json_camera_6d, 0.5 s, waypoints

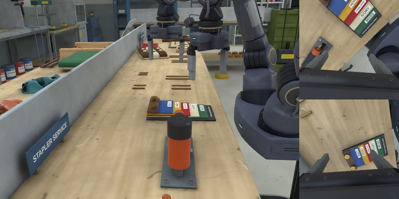R 62 -159 1045, 2 94 33, 92 12 -38, 110. L 175 -80 825, 3 94 34, 86 -19 47, 110. Base. Camera 388, -2 -94 -34
{"right": {"position": [0.062, -0.159, 1.045], "rotation": [0.395, -0.313, 0.863, 0.918, 0.115, -0.378], "gripper": 0.110}, "left": {"position": [0.175, -0.080, 0.825], "rotation": [-0.505, -0.279, 0.817, 0.863, -0.194, 0.467], "gripper": 0.110}, "base": [0.000, 0.000, 0.000]}

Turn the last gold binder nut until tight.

{"done": true}
